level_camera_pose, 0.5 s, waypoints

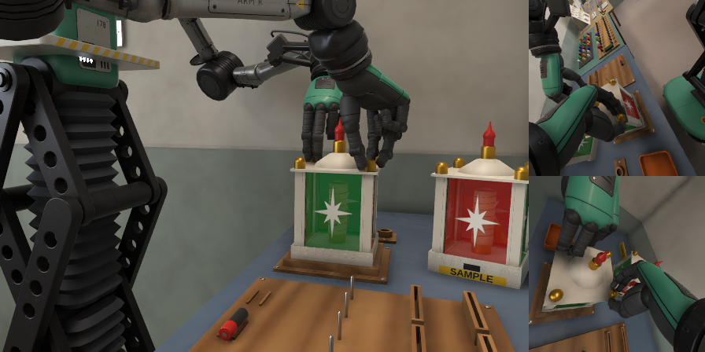R 151 53 614, 7 100 0, 75 -5 67, 19, tips 15 30 124, 24 63 125, 6 64 125, -10 40 62, -21 39 55. L 88 53 745, -1 100 5, 18 -5 98, 20, tips 15 -29 124, 24 -65 126, 6 -64 125, -10 -40 63, -22 -39 56. Base. Camera 1028, 0 13 99, 100 0 0
R538513403507600500575495567019t500500500i500500500m500500500r500500500l500500500 L522513436499600505518495598020t500500500i500500500m500500500r500500500l500500500 B500500500

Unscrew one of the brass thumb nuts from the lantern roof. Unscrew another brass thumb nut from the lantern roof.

R538513403500600500598500482010t500505501i500494500m500498500r500500504l500500504 L522514436501600500589499546012t500499500i500507500m500506500r500500503l501500504
